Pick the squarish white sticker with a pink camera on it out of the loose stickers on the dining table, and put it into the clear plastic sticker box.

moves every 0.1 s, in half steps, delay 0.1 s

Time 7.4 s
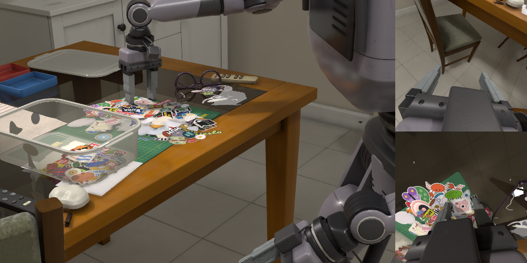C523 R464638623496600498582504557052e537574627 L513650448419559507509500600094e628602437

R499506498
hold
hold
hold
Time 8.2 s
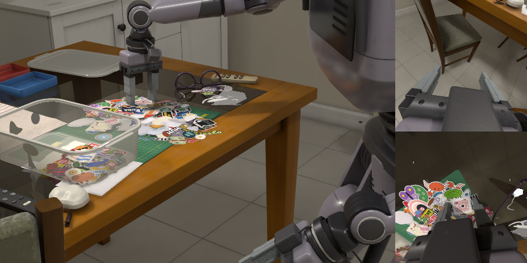C523 R464638622496600499582504557051e537574626 L513650447419559507509500600094e628602437

hold
hold
R500502500
R501494502
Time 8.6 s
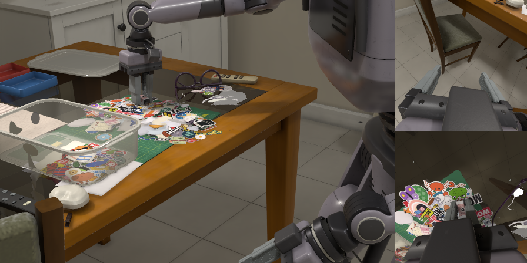C523 R464639622496600499582504557022e537574626 L513650447419559507509500600094e628602437

R501484502
R498466501
R499452498
R500462500
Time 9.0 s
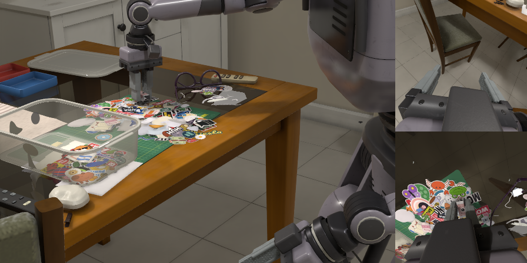C523 R464635622496600499582504558021e537573627 L513650448419559507509500600094e628603437

hold
R500498500
hold
hold
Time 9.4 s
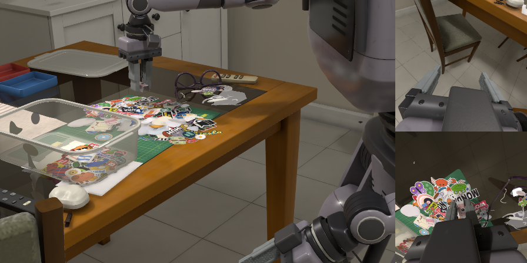C523 R464630622496600499582504557021e537571628 L513650448419559507509500600094e628602437

hold
hold
hold
hold
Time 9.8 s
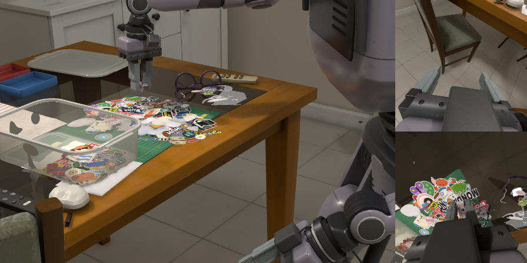C523 R464630622496600499582504557021e537571628 L513650448419559507509500600094e628602437

hold
hold
hold
hold
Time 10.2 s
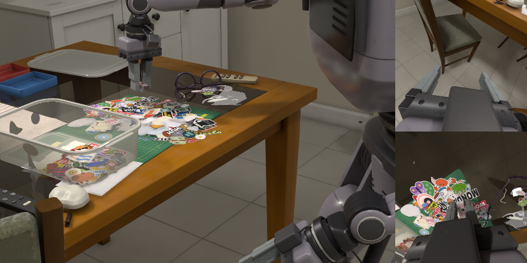C523 R464630622496600499582504557021e537571628 L513650448419559507509500600094e628602437

hold
R498476494
R495452484
R487434461
